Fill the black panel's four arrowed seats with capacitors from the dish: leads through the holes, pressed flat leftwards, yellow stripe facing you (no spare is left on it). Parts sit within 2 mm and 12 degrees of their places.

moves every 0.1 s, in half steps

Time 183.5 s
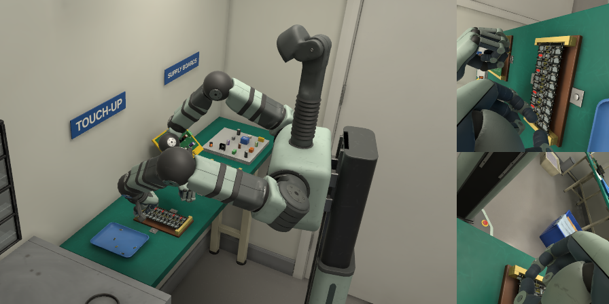C530 R489749591498600496563498422000t514532591i516544592m506536557r492535551e509649605 L456745569468591525429494430004t514473590i515448592m506464562r492466555e486655496

R496500483482476519500e499500510
R494500484480476521500
R496500483479476519500
R497500485479476519500
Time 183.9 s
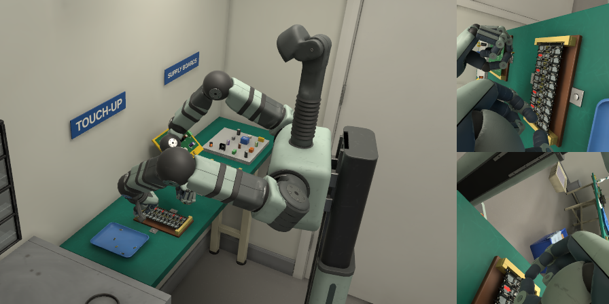C530 R487749587485597479576498435000t514532591i516544592m506536557r492535551e509649607 L456745568468591525429494430004t514473590i515448592m506464562r492466555e486655496

R496502486478476517500
R496506486477476516500
R494508484476474514500
R494506484477474513500
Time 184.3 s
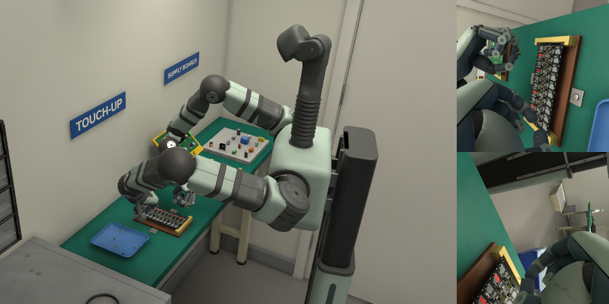C530 R486750584480590462586497449000t514532591i516544592m506536557r492535551e507653609 L456745568468591525429494430004t514473590i515448592m506464562r492466555e486655496

R496506486477476513500
R496506486474478512500e490534543
R493504486473476511500
R492504488474476508500
